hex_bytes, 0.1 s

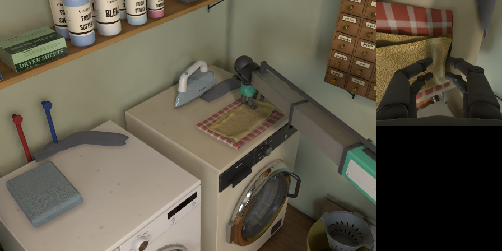R 278 1009 1509, 29 91 30, 64 -42 65, 24, tips 18 -20 147, 18 20 147, -18 21 147, -18 -21 147. Camera 1062, -1 60 80, 100 2 0

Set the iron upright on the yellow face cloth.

800830817800800800BF5800810800800800800800800800800816801
